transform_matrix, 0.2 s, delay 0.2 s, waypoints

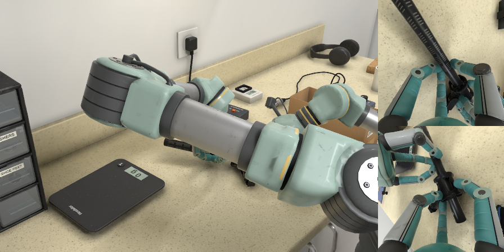R 471 303 945, -4 77 -63, 18 -62 -77, 28, tips 0 0 145, 38 15 149, -19 16 148. L 493 396 934, 45 -4 -89, 85 -28 45, 10, tips 0 29 145, 5 -3 145, -5 -2 145. Camera -389 438 1514, 87 1 -49, 2 -100 0
right matrix: 0.983 0.181 -0.041 0.471 0.146 -0.615 0.775 0.303 0.115 -0.767 -0.631 0.945; gripper: 0.028; thumb: 0.000 0.000 0.145; index: 0.038 0.015 0.149; middle: -0.019 0.016 0.148
left matrix: 0.264 0.852 0.453 0.493 0.960 -0.276 -0.041 0.396 0.090 0.446 -0.891 0.934; gripper: 0.010; thumb: 0.000 0.029 0.145; index: 0.005 -0.003 0.145; middle: -0.005 -0.002 0.145

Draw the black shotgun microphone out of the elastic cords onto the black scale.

right matrix: 0.981 0.188 -0.041 0.471 0.149 -0.609 0.779 0.303 0.121 -0.770 -0.626 0.943; gripper: 0.014; thumb: 0.000 0.011 0.137; index: 0.016 0.009 0.144; middle: -0.014 0.013 0.147
left matrix: 0.255 0.799 0.544 0.494 0.963 -0.262 -0.067 0.398 0.089 0.541 -0.836 0.934; gripper: 0.024; thumb: 0.000 0.003 0.133; index: -0.025 0.014 0.117; middle: 0.024 0.014 0.118
